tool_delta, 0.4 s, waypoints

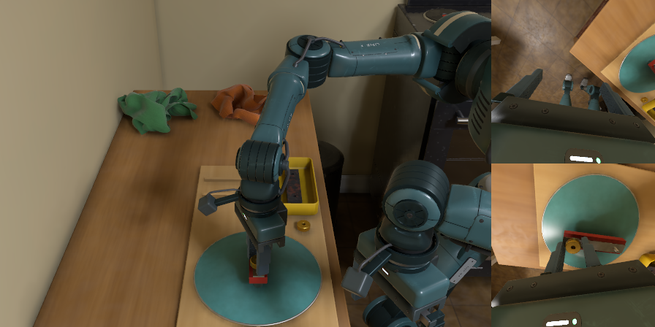R 17 661 664, -1 100 0, -36 0 93, 33. L 181 559 448, 0 100 0, -44 0 90, 110. Base. Camera 752, 0 57 82, 100 1 0

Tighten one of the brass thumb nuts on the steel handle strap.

R500500500500500478487 L500500500 B500500500
